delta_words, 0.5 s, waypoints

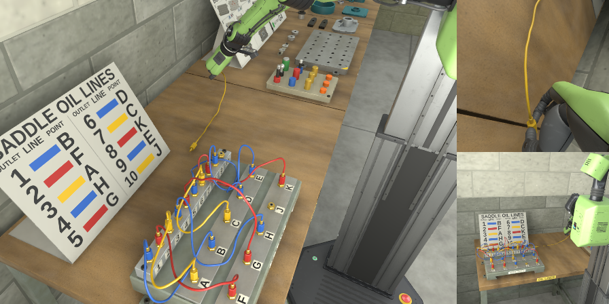R -23 654 1234, -4 64 77, -71 52 -47, 3, tips 19 32 108, 19 56 109, 7 45 62, -10 43 55. Base. Camera 706, 2 65 76, 100 -3 0

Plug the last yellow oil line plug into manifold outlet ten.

R right 23 up 5 away 3 tipnear 5 ccw 9 tipright 5 close 3t499510493i502487492m500501499r500501499 B500500500
